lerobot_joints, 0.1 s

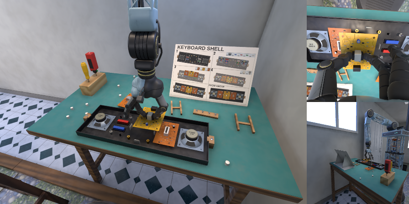R joints 14 68 -6 121 -33 -11 -85, 486 -157 110, 0 0 -100, -22 98 0, 28, tips 0 -27 175, 30 94 177, 0 24 177, -30 94 176. Torso joints 910. Base. Camera 87 -413 523, 69 41 -60, 48 -88 -4
{"j1.pos": 13.6, "j2.pos": 68.1, "j3.pos": -6.4, "j4.pos": 120.7, "j5.pos": -33.5, "j6.pos": -10.6, "j7.pos": -85.4, "grip.pos": 18, "thumb_x.pos": 0.0, "thumb_y.pos": -27.2, "thumb_z.pos": 175.3, "index_x.pos": 30.3, "index_y.pos": 94.2, "index_z.pos": 176.6, "middle_x.pos": 0.0, "middle_y.pos": 24.2, "middle_z.pos": 177.3, "ring_x.pos": -30.3, "ring_y.pos": 94.4, "ring_z.pos": 176.1, "t1.pos": 910.0, "forward.pos": 0.0, "left.pos": 0.0, "turn_left.pos": 0.0}

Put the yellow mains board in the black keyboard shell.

{"j1.pos": 9.1, "j2.pos": 71.4, "j3.pos": -7.8, "j4.pos": 121.5, "j5.pos": -30.1, "j6.pos": -14.6, "j7.pos": -84.8, "grip.pos": 9, "thumb_x.pos": 0.0, "thumb_y.pos": -13.4, "thumb_z.pos": 171.0, "index_x.pos": 30.3, "index_y.pos": 94.0, "index_z.pos": 176.7, "middle_x.pos": 0.0, "middle_y.pos": 2.9, "middle_z.pos": 169.1, "ring_x.pos": -30.3, "ring_y.pos": 94.9, "ring_z.pos": 176.1, "t1.pos": 909.9, "forward.pos": 0.0, "left.pos": 0.0, "turn_left.pos": 0.0}
